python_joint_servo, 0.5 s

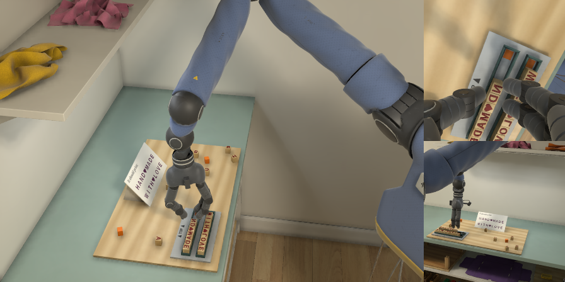R joints -35 125 14 121 -53 17 -25, 574 -487 876, -8 7 -99, -96 27 9, 21, tips 0 -23 177, 15 20 178, -15 22 178. Torso joints 621. Base. Camera 1017 576 1920, -36 -74 -57, -90 43 1
arm.servo_j([-0.609, 2.179, 0.236, 2.104, -0.933, 0.299, -0.431])
arm.gripper.move(0.021)
arm.move_thumb(0.000, -0.023, 0.177)
arm.move_index(0.015, 0.020, 0.178)
arm.move_middle(-0.015, 0.022, 0.178)
torso.move(0.621)
base.move(0.000, 0.000, 0.000)

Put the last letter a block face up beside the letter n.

arm.servo_j([-0.677, 2.107, 0.372, 2.082, -0.987, 0.229, 0.440])
arm.gripper.move(0.022)
arm.move_thumb(0.000, -0.022, 0.177)
arm.move_index(0.015, 0.021, 0.178)
arm.move_middle(-0.015, 0.023, 0.178)
